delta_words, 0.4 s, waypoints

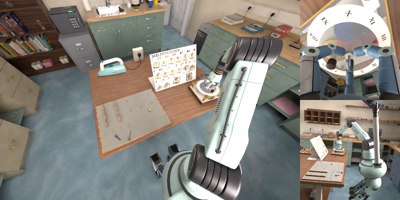R 465 601 548, 1 100 0, 66 0 75, 20, tips 0 -20 132, 15 8 133, -16 8 133. Base. Head -24 55. Camera 679, 0 82 57, 100 0 0

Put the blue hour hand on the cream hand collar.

R left 2 up 26 near 2 tipaway 0 open 7t500498500i504502500m497502500 B500500500 E501500
